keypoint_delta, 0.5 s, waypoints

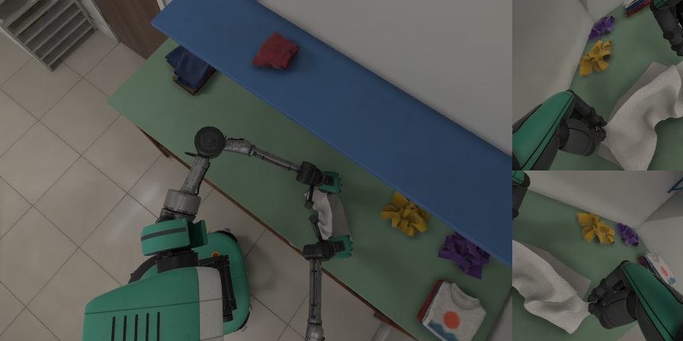R 294 1138 42, 6 100 3, 98 -6 17, 0, tips 15 36 123, 21 47 125, 5 46 124, -12 47 122, -28 49 109. L 275 1138 236, 5 100 1, -99 5 9, 0, tips 16 -41 122, 23 -52 126, 3 -46 125, -13 -47 122, -27 -49 109. Base. Camera 1219, 0 96 27, 100 0 0

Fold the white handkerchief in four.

R498498499502500501502500501t506538479i496478488m501490494r500500500l500500500 L499498500502500500502500500t505467481i495527486m503510494r500500500l500500500 B500500500
